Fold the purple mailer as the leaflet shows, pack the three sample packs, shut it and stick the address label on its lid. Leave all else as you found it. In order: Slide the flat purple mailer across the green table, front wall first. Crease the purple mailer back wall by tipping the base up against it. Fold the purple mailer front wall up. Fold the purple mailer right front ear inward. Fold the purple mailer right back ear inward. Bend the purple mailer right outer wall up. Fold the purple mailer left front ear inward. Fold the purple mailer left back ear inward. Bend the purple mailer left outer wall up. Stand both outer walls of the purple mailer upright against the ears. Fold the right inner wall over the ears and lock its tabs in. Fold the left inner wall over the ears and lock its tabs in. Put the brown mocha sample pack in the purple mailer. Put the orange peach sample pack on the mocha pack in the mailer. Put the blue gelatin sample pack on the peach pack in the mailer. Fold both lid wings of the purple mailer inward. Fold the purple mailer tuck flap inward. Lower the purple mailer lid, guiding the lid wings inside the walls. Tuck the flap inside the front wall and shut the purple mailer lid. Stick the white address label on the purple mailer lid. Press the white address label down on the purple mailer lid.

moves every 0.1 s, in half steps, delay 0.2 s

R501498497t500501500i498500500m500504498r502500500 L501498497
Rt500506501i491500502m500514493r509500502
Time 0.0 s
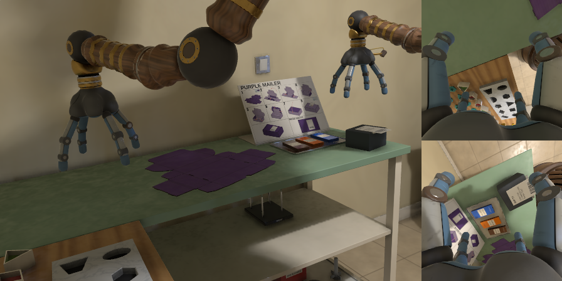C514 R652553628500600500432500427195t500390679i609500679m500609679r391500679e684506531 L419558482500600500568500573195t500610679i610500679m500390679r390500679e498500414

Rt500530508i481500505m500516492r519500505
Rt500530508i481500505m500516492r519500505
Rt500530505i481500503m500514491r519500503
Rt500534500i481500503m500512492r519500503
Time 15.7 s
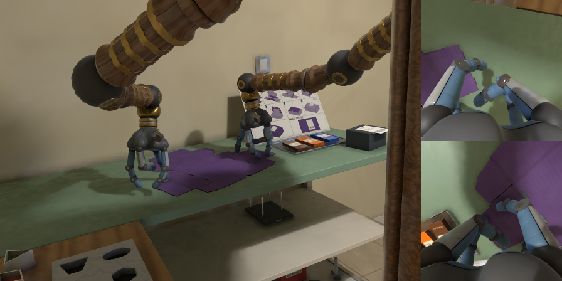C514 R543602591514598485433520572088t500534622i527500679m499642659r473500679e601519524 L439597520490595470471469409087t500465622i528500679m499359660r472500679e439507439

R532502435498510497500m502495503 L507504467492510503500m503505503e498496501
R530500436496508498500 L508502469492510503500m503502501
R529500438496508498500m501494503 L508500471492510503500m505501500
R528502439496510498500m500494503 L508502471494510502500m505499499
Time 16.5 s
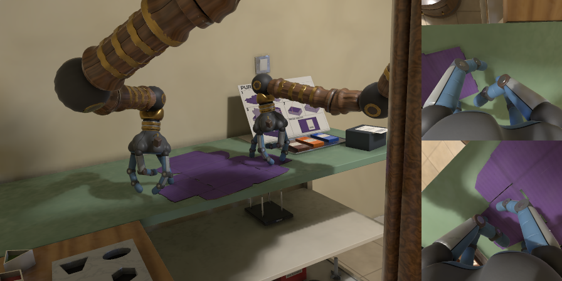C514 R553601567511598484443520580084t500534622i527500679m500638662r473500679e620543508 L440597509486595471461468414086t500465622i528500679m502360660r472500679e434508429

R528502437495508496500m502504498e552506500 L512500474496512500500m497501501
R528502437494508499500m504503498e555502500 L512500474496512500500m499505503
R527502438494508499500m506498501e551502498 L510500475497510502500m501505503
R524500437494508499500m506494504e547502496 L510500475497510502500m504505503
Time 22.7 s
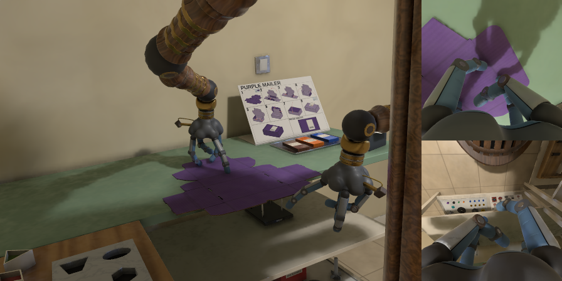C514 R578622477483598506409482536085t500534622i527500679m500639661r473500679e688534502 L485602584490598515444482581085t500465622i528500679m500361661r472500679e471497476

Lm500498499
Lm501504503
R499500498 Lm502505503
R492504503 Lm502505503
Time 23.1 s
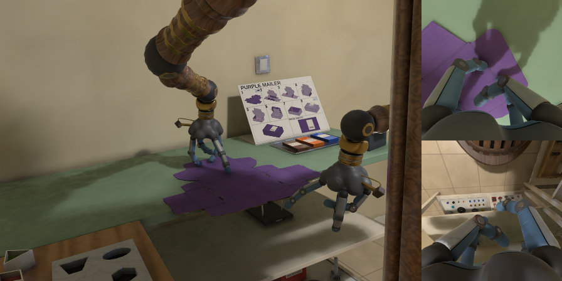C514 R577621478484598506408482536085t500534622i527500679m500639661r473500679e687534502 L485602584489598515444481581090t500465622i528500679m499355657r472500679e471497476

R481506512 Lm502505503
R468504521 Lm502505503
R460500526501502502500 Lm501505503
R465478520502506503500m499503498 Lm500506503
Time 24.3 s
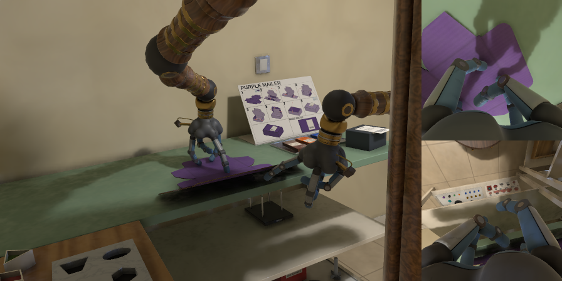C514 R562605488477597512415474547089t500534622i527500679m493642659r473500679e679539502 L485602584490598515444482581084t500465622i528500679m499362661r472500679e472497477

R456446547496512493500m511496502 L500510496m502498499
R460450556491510487500m509497501 Lm502502501
R462452563488506481500m504499500 Lm502505503
R459460566488504481500m495502499e417456570
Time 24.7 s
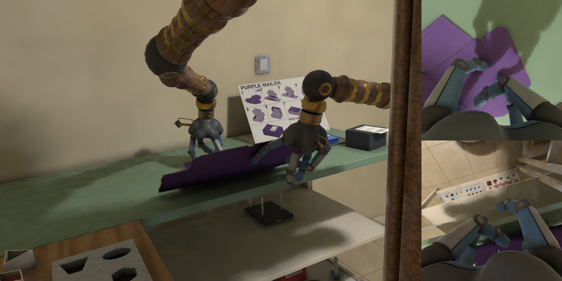C514 R553593497481597513420477555084t500534622i527500679m504637662r473500679e667543504 L485602584490598515444482581091t500465622i528500679m500355657r472500679e471497476

R455470567489504483500m489506496e425420594 Lm500505503
R453478568490502485500m489508495e432414586 Lm499505503
R455486567490502488500m489507495e435436558 Lm498506503
R462494563491502489500m491507495e444460536 Lm497506504
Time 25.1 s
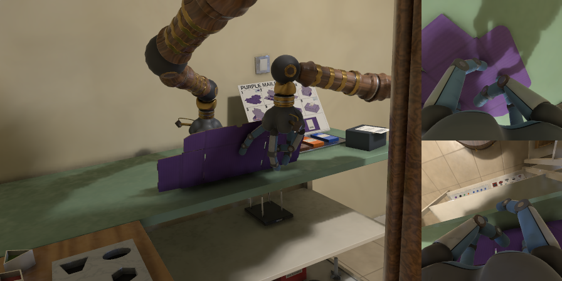C514 R545585511495600504420494559082t500534622i527500679m503636663r473500679e650534518 L486602583490598515443482581089t500465622i528500679m501357659r472500679e472497476

R473500558491500489500m495506495e451454534 Lm496506503
R480506551492500488500m503505497e459446536 Lm497506503
R482508542495502492500m511503498e461458525
R486510530496502493500m511500500e472480511 Lm501505503
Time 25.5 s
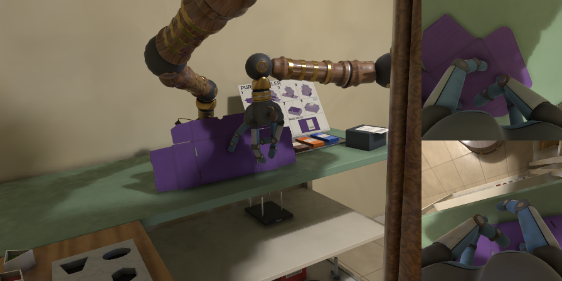C514 R537583522504600497420505559086t500534622i527500679m493640661r473500679e637522528 L485602583490598514444483581086t500465622i528500679m499359660r472500679e471497476

R493508519m511497501 Lm503503502
R497506507499500498500m507496501 Lm504502502
Rm500496502 Lm505502501
Rm491497502 Lm505502501
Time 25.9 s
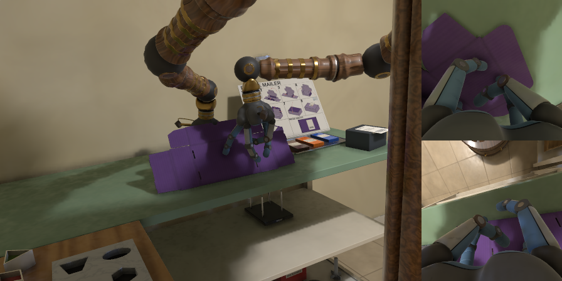C514 R534585531510599492420513559086t500534622i527500679m505640661r473500679e631516532 L485602583490598515444483581085t500465622i528500679m499361661r472500679e471497476

Rm489501500
Rm489505497
R508500490502502503500m489506496 Lm502502502
R515500476507504507500m489506496 Lm500502502
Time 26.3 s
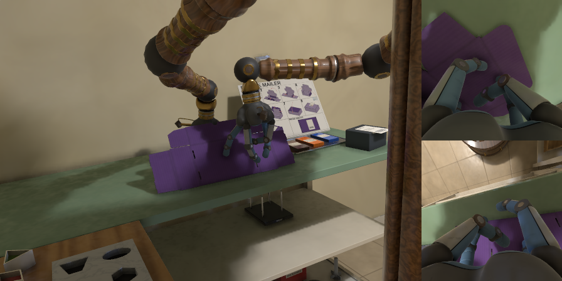C514 R533585531510599492420513558082t500534622i527500679m504636663r473500679e630516532 L485602584490598515443482580086t500465622i528500679m501360660r472500679e471497476

R525504453512502516500m493506496 Lm499503502
R533508433517500522500m501505497e576536475 Lm498504503
R537518424519498526500m509502499e585540467 Lm498506504
R537528424518496524500m511497502e583542459 L500506496m498507504
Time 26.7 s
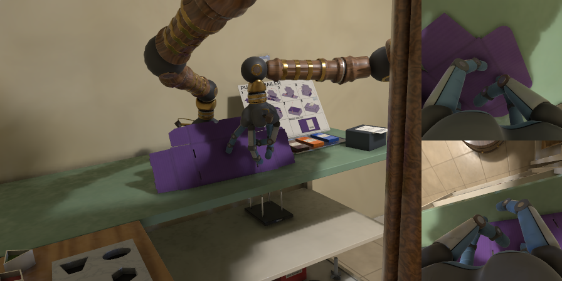C514 R536586526503600497419504559088t500534622i527500679m492642659r473500679e638520530 L485602584490598515443482580087t500465622i528500679m501358659r472500679e471497476

R539536427513492520500m511496502e577536458 L499498498m499507504
R539538432510488515500m502496502e569526463 L497484499m501506504
R537538431508488512500m497499500e558520468 L493460497508496505500m502504503
R533536429505488508500e545514474 L490436488504492502500m503499500
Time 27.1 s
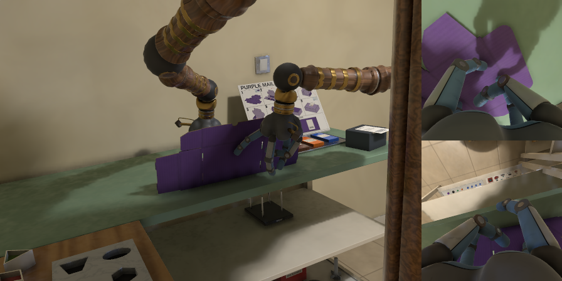C514 R544591511485598510419481555087t500534622i527500679m504641660r473500679e656529521 L485601583490598515444481581084t500465622i528500679m499362661r472500679e471497476

R529534422502488503500m497501499e526514478 L484416472500486500500m501496497
R523532417500490500500e508514483 L480410458498480497500m500496497
R516536418499490498500 L481416441495478496500m499497498
R514544425499488498500 L487428428495478496500
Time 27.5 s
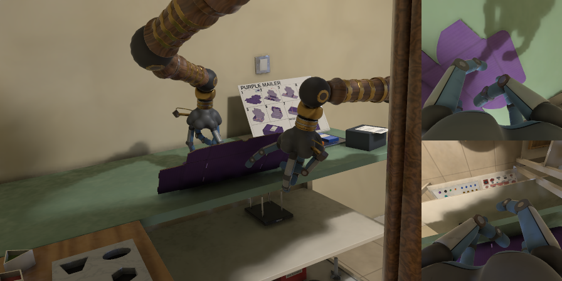C514 R551599496477596513416473546085t500534622i527500679m501638661r473500679e667533515 L483589581487598517439479577082t500465622i528500679m501363663r472500679e462490473

R513554435499490498500m500502499 L494444413495478496500e443474456
R513560442500492500500 L501458405495476496500e445480452
R511566447498494501500 L505474400496476498500e451492450
R510566456500494500500 L507488400498476501500e459502450
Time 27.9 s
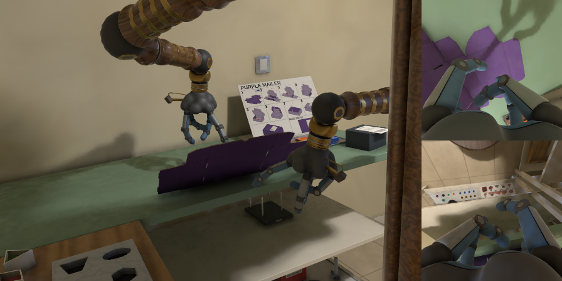C514 R554609479476596511412474540085t500534622i527500679m500639661r473500679e666536511 L480574566487598513427482566086t500465622i528500679m500360661r472500679e448483463

R507552467 L505496409502472506500e470504460
R507534477 L505502416502468511500e479504471
R505516490497498499500 L507508422504466514500
L506512425504466514500
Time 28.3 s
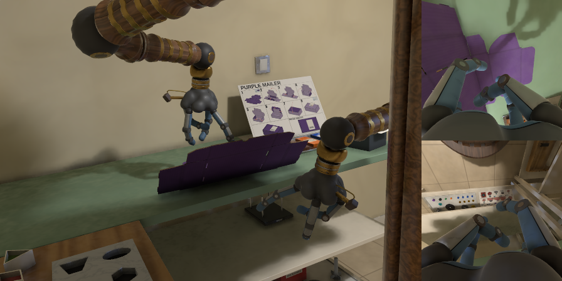C514 R555622470476596511411473536087t500534622i527500679m500640660r473500679e665541507 L481570546483598512416480551085t500465622i528500679m500360661r472500679e437482451

R500498500500500500500 L506516432501466513500
L505522437501464513500
L505526442501464513500
L506528446499466513500
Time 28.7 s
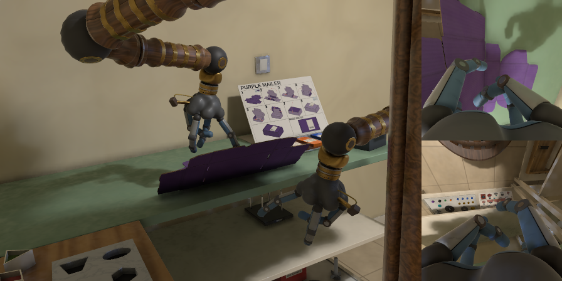C514 R556624469476597509410474536087t500534622i527500679m500640660r473500679e665541507 L482572532473596511409471531086t500465622i528500679m500360661r472500679e435484446

R502500499 L507528455499466513500e519526514
L507528460499466513500e521526518
L508528464498464511500e524530518
L509528470498464511500e522516524
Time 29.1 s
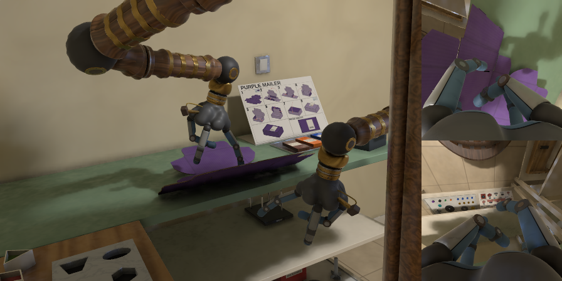C514 R556624469476597510410474536087t500534622i527500679m500640660r473500679e665541507 L482578518461592502408461503085t500465622i528500679m500360661r472500679e437490446

L508526476497466509500e524496534
L508524478497466509500e527492538
L510522482497466507500e524490534
L511520484499470506500e518486529
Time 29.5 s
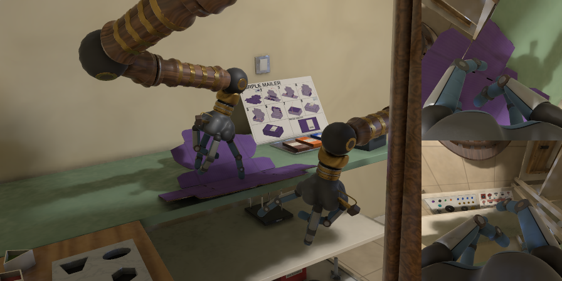C514 R556624469476597510410474536087t500534622i527500679m500640660r473500679e665541507 L483585511455589489414454479085t500465622i528500679m500360661r472500679e441493451

L506516487499482503500e514488522
L503512491e510490515
L504506495499498498500e505494508
Le507502507
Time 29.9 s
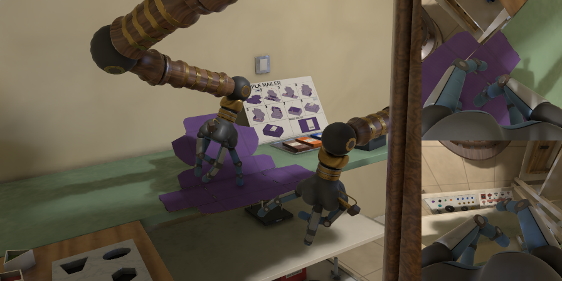C514 R556625469476597510410474536087t500534622i527500679m500640660r473500679e665541507 L485589508454586479422449463086t500465622i528500679m500360661r472500679e445491457

Lm501499499
Lm501498499
Lm502498498
L501502497m502497498
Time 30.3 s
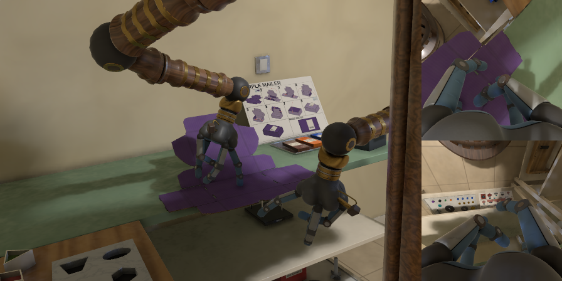C514 R556625469476597510410474536087t500534622i527500679m500640660r473500679e665541507 L485590508456587478422451461084t500465622i528500679m500361661r472500679e445490457

hold
R503498498 Lm501496498
Lm501497498
Lm500498498
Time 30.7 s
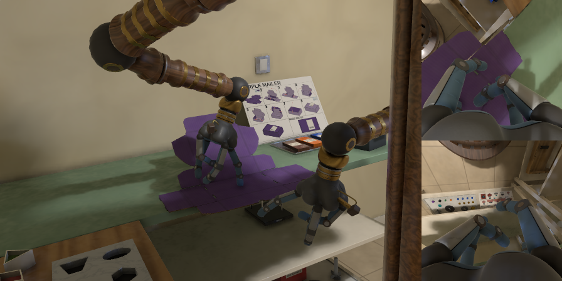C514 R556625469476597510410474536087t500534622i527500679m500640660r473500679e665541507 L485590508456587478422451461086t500465622i528500679m501360661r472500679e445490457

Lm499501500
Lm499503501
L502498499m498503502
L499492498m499503502
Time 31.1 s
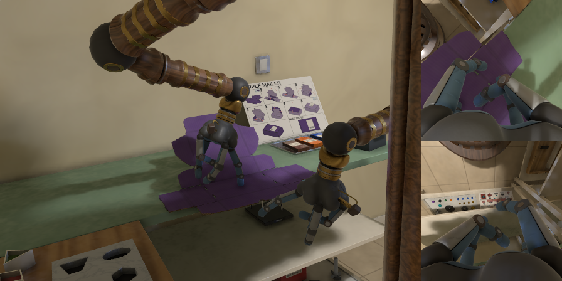C514 R556624468476597510410474536087t500534622i527500679m500640660r473500679e665541507 L485590508456587478422451461086t500465622i528500679m500360660r472500679e445490457

L499482498m499501500
L502470499m500499499
L479480497504504495500m501498499
L438510492509508480500m501497498e442488432
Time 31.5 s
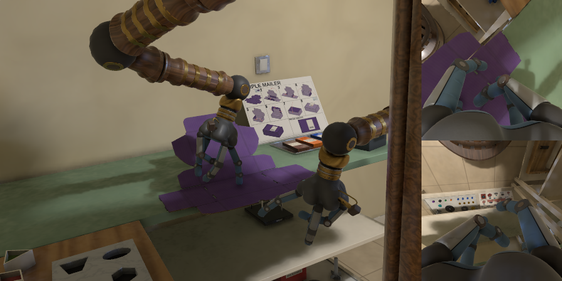C514 R556624469476597510410474536087t500534622i527500679m500640660r473500679e665541507 L485588508455587478422450462083t500465622i528500679m499363662r472500679e445489458

R499500498 L405536489512510471500e424496397
L394544490514510467500
L419540493513510475500
L462532496507506488500
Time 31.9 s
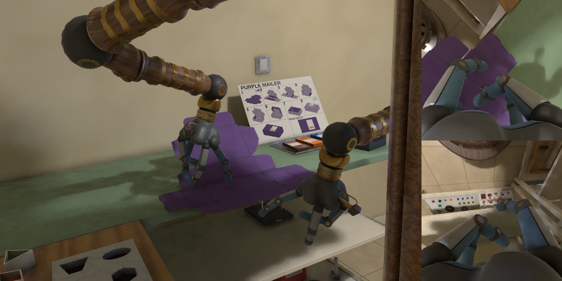C514 R556624469476596509410474536087t500534622i527500679m500640660r473500679e665541507 L474590507465592485415462464085t500465622i528500679m500361661r472500679e435487445

R499500503 L497528499
R493502504 L507526500
R479504509500502500500 L504522500
R464506511500504500500 L500520496m500497498
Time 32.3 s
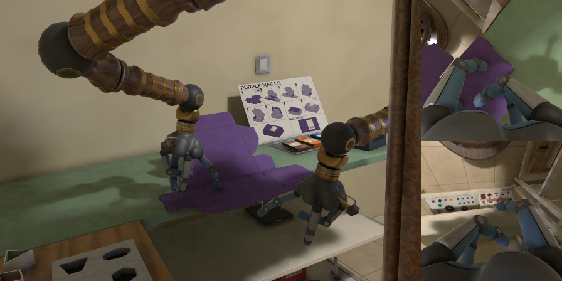C514 R555625469476597510410474536087t500534622i527500679m500640660r473500679e665541507 L464599507476597491410474466084t500465622i528500679m500361661r472500679e428490432

R458500515500504500500 L500518496m500496497
R458490520500504500500 Lm500495497
R470476519 Lm500495497
R486462519501502502500
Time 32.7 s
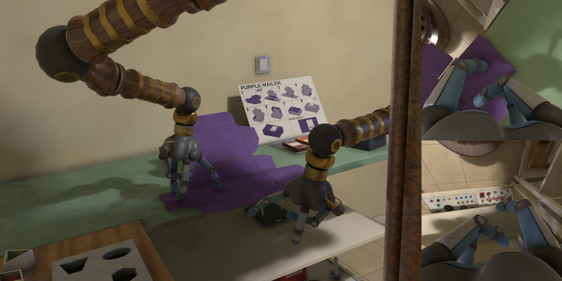C514 R547625472476597510411474538087t500534622i527500679m500640660r473500679e660544506 L464601506480598493409478465086t500465622i528500679m500360660r472500679e428492430

R496450519500502500500 Lm500500501
R499442520498502497500m498504497 Lm502505504
R494436520496500493500m496506495 Lm506505504
R493434526495500489500m495508494 Lm509505503
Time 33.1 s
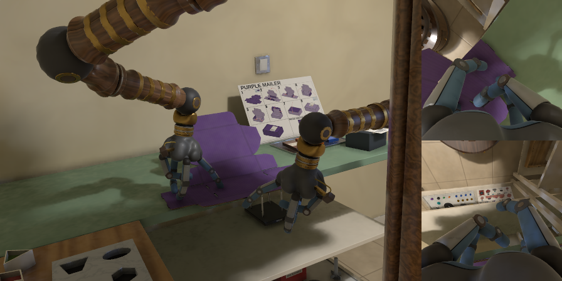C514 R545617476478597510411476539080t500534622i527500679m502634665r473500679e657544507 L464601507479598493409478464092t500465622i528500679m497354656r472500679e428492430

R492436531494502483500m494510493 Lm511505503
R489438538491502479500m496510493 Lm511505503
R487440542489502476500m498509493e438476533 Lm510505503
R485444547489502472500m500507494e424450556 L502508492m508505503
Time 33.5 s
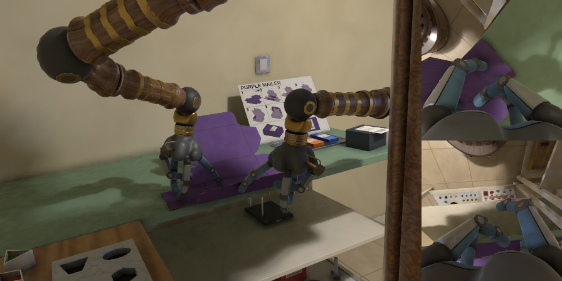C514 R543604481488599505409487539083t500534622i527500679m498637663r473500679e651541511 L464601507480598493409479463089t500465622i528500679m501356658r472500679e428492430

R482456550490502473500m502506495e422428567 Lm505505503
R479472552490504478500m502506495e432426560 Lm501506503
R480486543492504484500e450444541 Lm498506504
R487494532495504489500m498508494e468470521 Lm496506504
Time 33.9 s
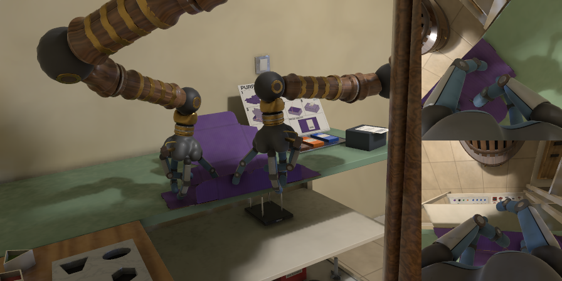C514 R540594490508600496408509539081t500534622i527500679m501635664r473500679e636531521 L464601507480598493410479463088t500465622i528500679m503357659r472500679e428492430

Rm495509494e488488508 Lm496506504
R503498498502502503500m492508495 Lm497506504
R513498480506502510500m491507495 Lm499506504
R525498465507502515500m492503497 Lm503506504
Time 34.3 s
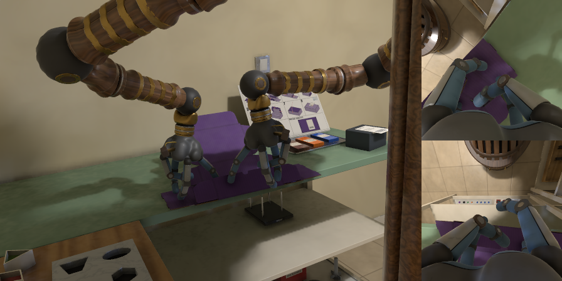C514 R538592495515599493409516539085t500534622i527500679m501639662r473500679e628524527 L465601507480598493409479465087t500465622i528500679m498358659r472500679e428492430

R535502458507500515500m496498501 Lm506507504
R543512460506496513500m502497502 Lm509507504
R552520467504494509500m508496502 L497504495m510507504
R562522474502494506500m511496502e568502495 L498498494m510507504
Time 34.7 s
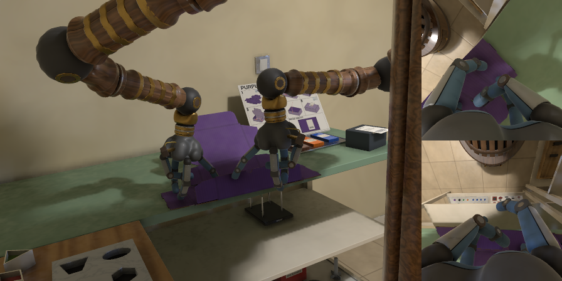C514 R543593488504600498408505538088t500534622i527500679m494642660r473500679e636527525 L465601507480598493409479465087t500465622i528500679m499359660r472500679e428492430

R573522484500494504500m507498501e574490497 L498488494m507506504
R581520496500492500500m500501499 L500476496m500505503
R586510504498490497500m496502499 L517474504m491502502
R587500510497490492500m496502499 L544482512m491497498e519492545
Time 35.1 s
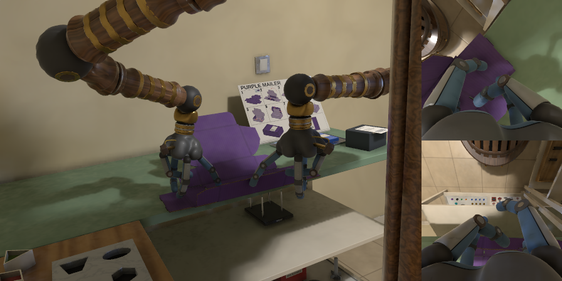C514 R557598483499600500406499533084t500534622i527500679m505638662r473500679e651527524 L464599507478597492409477465082t500465622i528500679m508363662r472500679e428491430

R588492519498488489500 L564490518m495495497
R587488528498488489500 L568492521
R583486532496488491500e565458498 L567494519
R573486536496490491500e563462495 L567494519m501499499
